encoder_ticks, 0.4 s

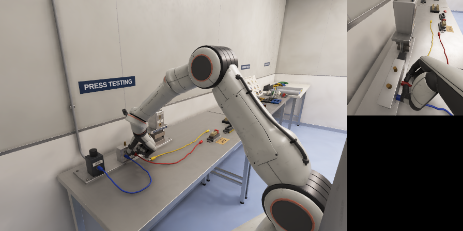R joints -18 34 93 -45 40 118, 762 177 38, 34 44 -83, 31 -89 -34, 0, tips 21 54 153, 25 82 157, 9 64 89, -14 61 80, -31 59 72. Torso joints 498. Base. Camera -101 383 529, 85 -44 -30, -46 -89 -1
1843,2439,3103,1538,2501,3388,0,21,54,153,25,82,157,9,64,89,-14,61,80,-31,59,72,498,0,0,2048

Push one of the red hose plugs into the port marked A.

1840,2447,3077,1545,2511,3371,0,29,80,138,32,54,138,9,64,89,-15,61,80,-30,59,72,498,0,0,2048
